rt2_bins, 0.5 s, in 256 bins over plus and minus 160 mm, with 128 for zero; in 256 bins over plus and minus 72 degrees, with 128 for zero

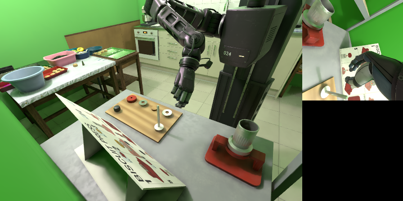R 481 4 1031, 27 -25 -93, 68 73 0, 25, tips 12 21 104, 20 58 105, 5 58 105, -8 34 56, -18 33 50. Base. Camera 789 268 1327, -47 -66 -58, -78 62 -7

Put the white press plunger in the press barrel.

0 148 75 123 119 118 156 172 128 128 128 128 128 128 128 128 128 128 128 128 128 128 128 128 128 128
